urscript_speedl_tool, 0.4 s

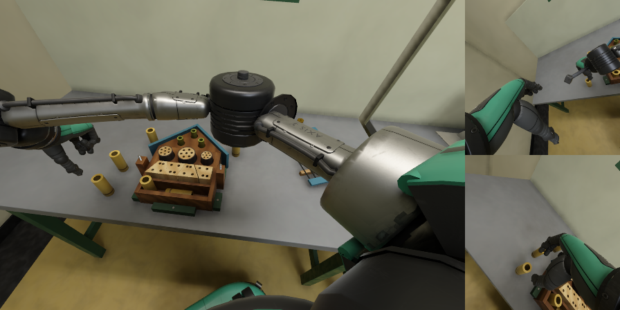R -345 352 290, 0 100 -1, -24 1 97, 50, tips 15 14 124, 24 79 125, 6 80 125, -10 40 66, -21 39 59. L -464 108 90, 0 100 0, 32 0 -95, 96, tips 15 12 123, 21 -106 124, 4 -106 125, -13 -107 122, -28 -104 102. Base. Head -28 43. Camera 504, 3 74 67, 100 -4 0

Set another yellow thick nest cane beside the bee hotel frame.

speedl(in_tool([0.001, -0.001, 0.086, -0.01, 0.00, 0.00]), a=5) # right
rq_move(154) # right
set_thumb([-0.001, 0.007, -0.001]) # right
set_index([-0.001, -0.005, -0.001]) # right
set_middle([0.000, -0.008, -0.001]) # right
set_ring([0.000, 0.000, 0.000]) # right
set_little([-0.001, 0.002, -0.001]) # right
speedl(in_tool([0.000, 0.000, 0.000, 0.00, 0.00, 0.00]), a=5) # left
rq_move(0) # left
set_thumb([0.000, 0.000, 0.000]) # left
set_index([0.000, 0.000, 0.000]) # left
set_middle([0.000, 0.000, 0.000]) # left
set_ring([0.000, 0.000, 0.000]) # left
set_little([0.000, 0.000, 0.000]) # left
set_base([0.000, 0.000, 0.000])
set_head([0.00, 0.00])
